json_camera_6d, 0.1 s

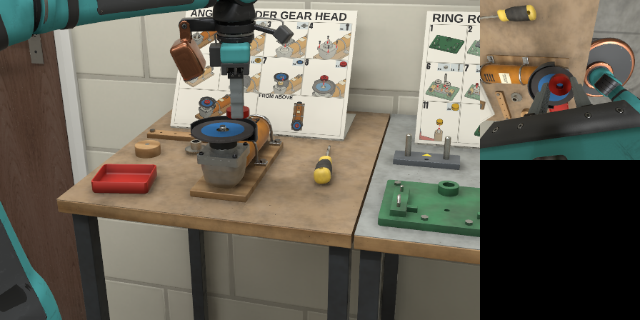R -4 -94 1183, 3 92 38, -3 38 -92, 40. Camera 532, -3 -93 -38
{"arm": {"position": [-0.004, -0.094, 1.183], "rotation": [0.999, -0.012, -0.038, -0.031, 0.380, -0.924], "gripper": 0.040}}

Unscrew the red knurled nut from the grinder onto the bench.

{"arm": {"position": [0.018, -0.080, 1.168], "rotation": [0.863, 0.162, -0.479, -0.505, 0.343, -0.792], "gripper": 0.030}}
